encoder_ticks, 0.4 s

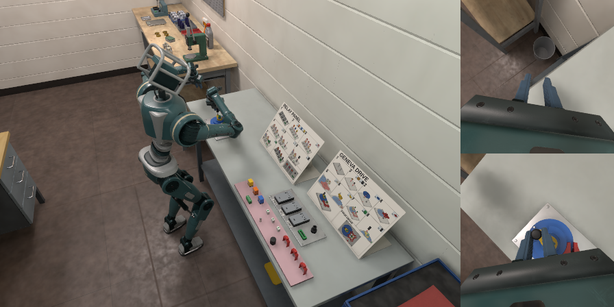R joints 66 2 -69 96 -132 90 41, 453 120 111, 35 30 -89, 65 -76 0, 18. L joints 66 71 -64 94 -116 77 49, 526 469 103, 37 19 -91, 45 -89 -1, 26. Torso joints 392. Base. Camera -525 -1359 1270, 44 60 -66, 80 -60 -1
2800,2076,1262,3142,545,3074,2510,18,2801,2855,1316,3114,727,2926,2605,26,392,0,0,2048

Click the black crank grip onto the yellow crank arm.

2787,2076,1268,3142,532,3076,2502,0,2801,2855,1316,3114,727,2927,2605,26,391,0,0,2048
